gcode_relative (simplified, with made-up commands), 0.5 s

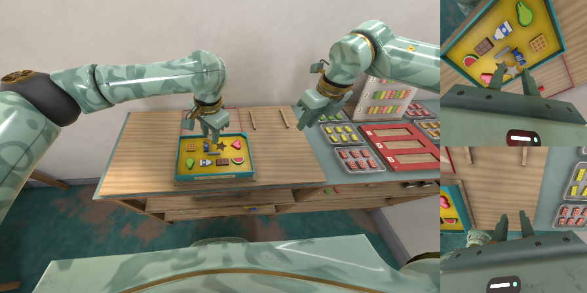R 453 -293 146, 0 0 -100, 25 -97 0, 25. L 456 6 110, 0 1 -100, 75 66 1, 36. Base. Camera 159 -5 487, 56 -4 -83, -7 -100 0

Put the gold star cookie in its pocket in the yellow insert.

T2 G91 G1 X-1.0 Y-25.3 Z-30.7 A-0.1 B0.1 C9.0 S30.8
